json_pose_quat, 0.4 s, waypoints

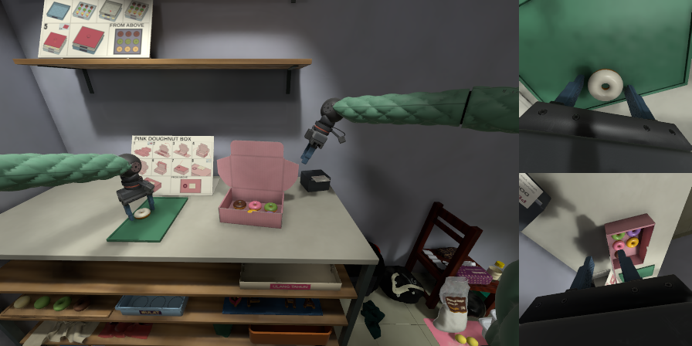R 761 -497 229, 18 36 -91, -86 51 3, 44. L 939 155 26, 0 0 -100, -56 83 0, 74. Base. Camera 148 -39 509, 84 -35 -42, -39 -92 0
{"right": {"position": [0.761, -0.497, 0.229], "rotation": [0.173, -0.483, 0.850, 0.116], "gripper": 0.044}, "left": {"position": [0.939, 0.155, 0.026], "rotation": [0.000, 0.292, -0.957, -0.002], "gripper": 0.074}, "base": [0.000, 0.000, 0.000]}

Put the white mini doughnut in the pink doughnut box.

{"left": {"position": [0.938, 0.156, 0.026], "rotation": [-0.003, 0.292, -0.957, 0.000], "gripper": 0.055}}
